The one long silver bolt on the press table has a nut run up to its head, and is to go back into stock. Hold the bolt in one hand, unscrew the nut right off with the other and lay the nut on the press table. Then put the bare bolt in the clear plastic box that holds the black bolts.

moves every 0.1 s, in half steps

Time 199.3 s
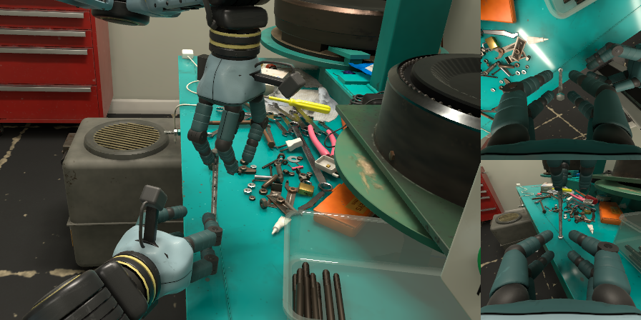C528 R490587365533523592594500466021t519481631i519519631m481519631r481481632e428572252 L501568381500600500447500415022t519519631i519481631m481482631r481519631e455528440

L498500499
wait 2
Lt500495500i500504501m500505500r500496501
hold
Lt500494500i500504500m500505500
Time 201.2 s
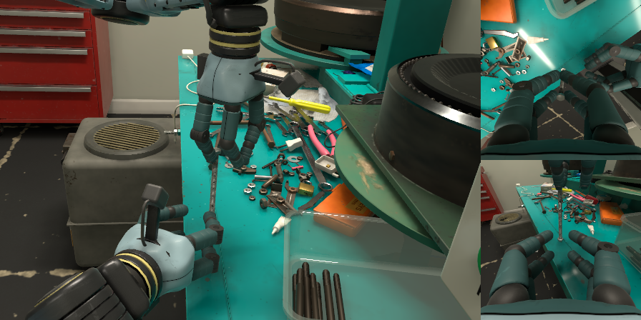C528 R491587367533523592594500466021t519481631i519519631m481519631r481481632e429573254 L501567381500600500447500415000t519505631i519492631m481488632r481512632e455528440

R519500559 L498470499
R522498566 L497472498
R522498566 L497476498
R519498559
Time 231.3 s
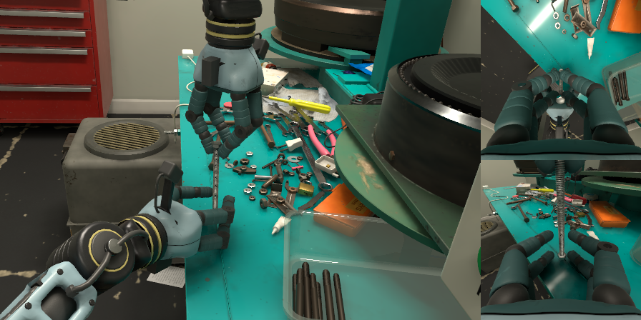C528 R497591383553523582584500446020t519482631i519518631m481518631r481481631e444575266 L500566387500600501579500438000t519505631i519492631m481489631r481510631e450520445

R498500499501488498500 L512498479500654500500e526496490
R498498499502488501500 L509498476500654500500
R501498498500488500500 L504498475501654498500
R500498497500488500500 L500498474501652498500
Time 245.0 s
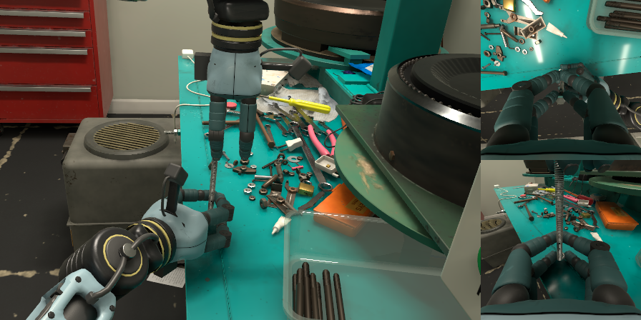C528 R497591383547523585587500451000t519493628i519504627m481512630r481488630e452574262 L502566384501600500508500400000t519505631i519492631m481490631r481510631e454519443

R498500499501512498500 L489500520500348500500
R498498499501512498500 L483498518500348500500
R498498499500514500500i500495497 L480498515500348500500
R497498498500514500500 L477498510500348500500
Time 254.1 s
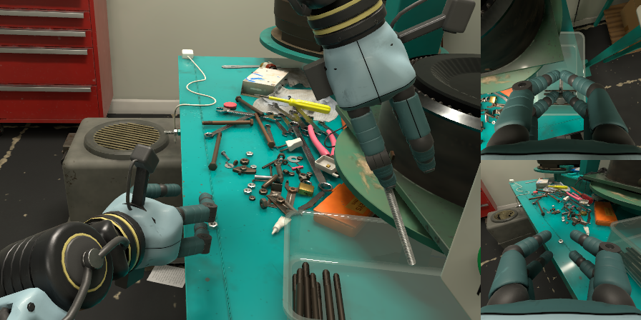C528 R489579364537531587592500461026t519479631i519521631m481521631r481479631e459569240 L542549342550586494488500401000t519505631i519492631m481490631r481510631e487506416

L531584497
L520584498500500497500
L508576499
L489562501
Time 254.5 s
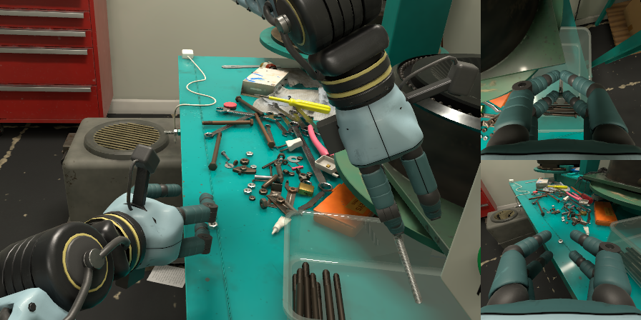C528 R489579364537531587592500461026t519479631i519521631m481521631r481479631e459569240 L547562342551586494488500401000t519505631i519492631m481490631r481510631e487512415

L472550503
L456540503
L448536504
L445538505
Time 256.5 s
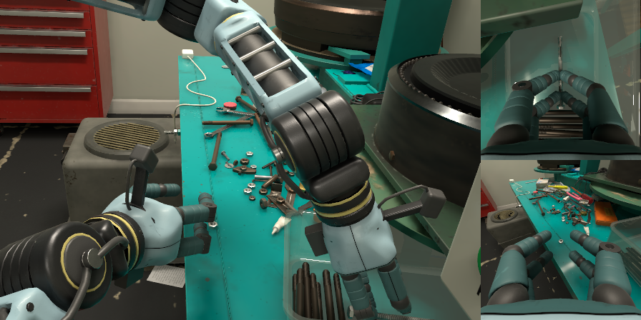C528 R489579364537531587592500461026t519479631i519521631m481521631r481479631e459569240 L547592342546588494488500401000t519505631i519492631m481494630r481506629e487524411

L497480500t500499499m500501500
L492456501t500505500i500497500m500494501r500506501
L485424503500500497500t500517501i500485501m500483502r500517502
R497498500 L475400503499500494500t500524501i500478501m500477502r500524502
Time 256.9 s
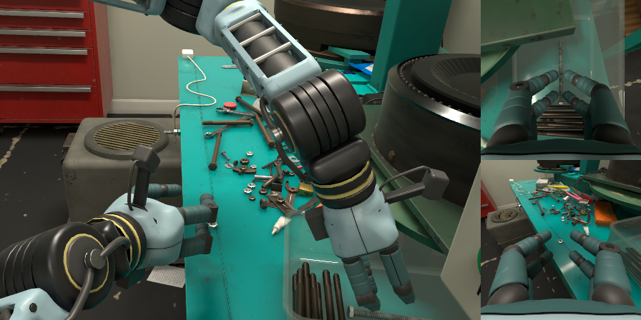C528 R489579364537531587592500461026t519479631i519521631m481521631r481479631e459569240 L546585342547588494488499401014t519515631i519485631m481485631r481515631e487522412

L468386502499500492500t500520500i500480500m500480500r500520501
L463382504499500489500m500488500
L452384505500500484500i500495499
L441390507498500480500
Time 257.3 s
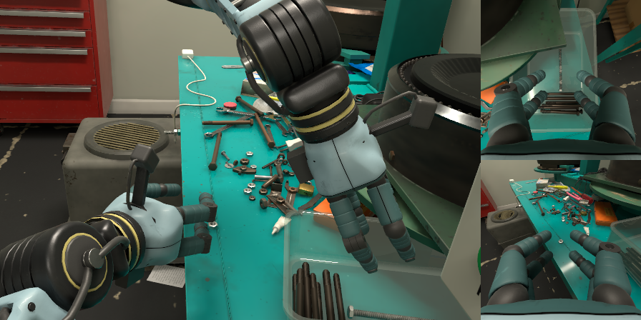C528 R489579364537531588592500461026t519479631i519521631m481521631r481479631e459569240 L540567343553585493488499401045t519531631i519470631m481470631r481530631e485515417

L434400509497500478500
L434410509497500475500
L440422508497500478500e482470526
L449436506498500480500e485470522
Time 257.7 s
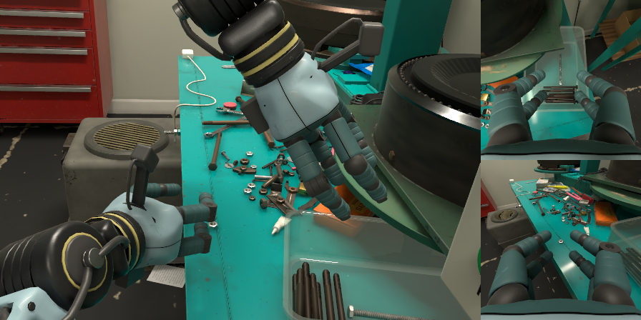C528 R489579364537531588592500461026t519479631i519521631m481521631r481479631e459569240 L530553344563577492488499401045t519531631i519470631m481469631r481531631e482510423

L466456504e491478511
hold
hold
hold
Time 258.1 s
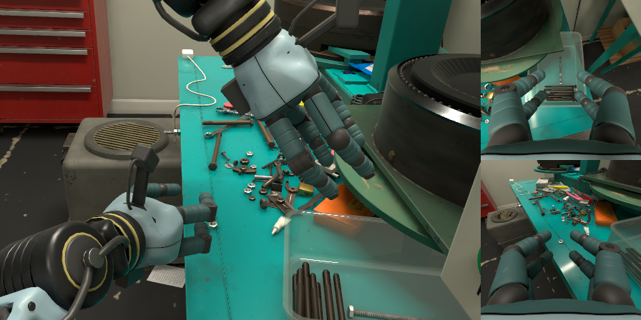C528 R489579364537531587592500461026t519479631i519521631m481521631r481479631e459569240 L528549345566574491488499401045t519531631i519470631m481469631r481531631e481507425

hold
hold
hold
hold
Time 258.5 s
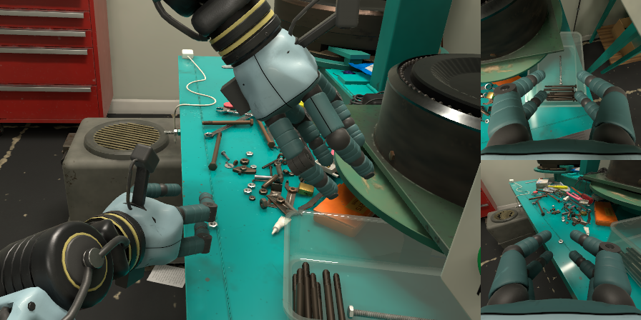C528 R489579364537531587592500461026t519479631i519521631m481521631r481479631e459569240 L528549344566575491488499401045t519531631i519470631m481469631r481531631e481507425

hold
hold
hold
hold
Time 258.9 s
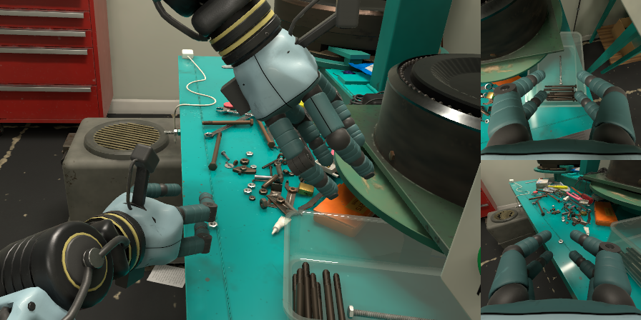C528 R489579364537531587592500461026t519479631i519521631m481521631r481479631e459569240 L528549344566575491488499401045t519531631i519470631m481469631r481531631e481507425

done
